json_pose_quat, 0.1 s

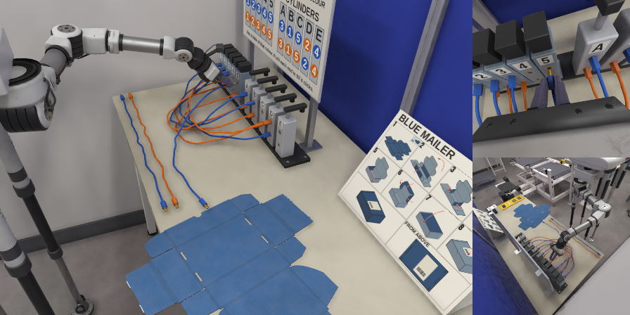R 866 303 115, 71 5 -70, 5 -100 -1, 14. Base. Camera 447 -968 847, 26 73 -63, 94 -33 0
{"arm": {"position": [0.866, 0.303, 0.115], "rotation": [0.015, -0.922, -0.022, -0.386], "gripper": 0.014}, "base": [0.000, 0.000, 0.000]}

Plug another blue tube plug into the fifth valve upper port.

{"arm": {"position": [0.873, 0.304, 0.115], "rotation": [0.016, -0.922, -0.020, -0.387], "gripper": 0.000}}
